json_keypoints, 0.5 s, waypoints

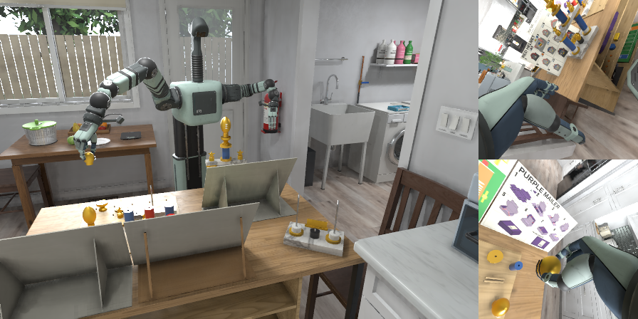R 483 -656 1138, -10 -8 -99, 68 -73 -1, 18, tips 14 18 104, 13 60 105, 5 38 53, -9 36 47. L 216 400 1048, 1 1 -100, -77 64 0, 81, tips 13 10 103, 18 -89 104, 3 -90 105, -11 -90 102. Base. Camera 1649 -782 1507, -78 52 -34, 55 83 1
{"right": {"points": [495.1, -646.7, 1257.3, 470.2, -642.2, 1138.5, 496.2, -670.3, 1138.1], "thumb": [14.3, 17.9, 104.4], "index": [13.3, 59.8, 105.1], "middle": [5.3, 37.7, 52.7], "ring": [-9.0, 35.8, 46.8]}, "left": {"points": [215.6, 398.8, 1168.3, 177.5, 432.0, 1048.4, 255.1, 368.0, 1048.2], "thumb": [12.6, 10.3, 103.3], "index": [17.7, -89.0, 104.3], "middle": [3.4, -89.5, 105.3], "ring": [-10.6, -90.1, 102.1]}, "base": [0.0, 0.0, 0.000]}

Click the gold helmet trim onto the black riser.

{"right": {"points": [496.1, -647.3, 1256.3, 476.2, -648.5, 1137.4, 492.0, -665.5, 1137.2], "thumb": [17.4, 51.5, 91.3], "index": [17.9, 27.6, 91.2], "middle": [5.2, 37.3, 53.4], "ring": [-8.6, 35.3, 47.2]}, "left": {"points": [216.8, 397.4, 1168.6, 178.7, 430.7, 1048.7, 256.2, 366.6, 1048.4]}, "base": [4.7, 19.3, 0.000]}
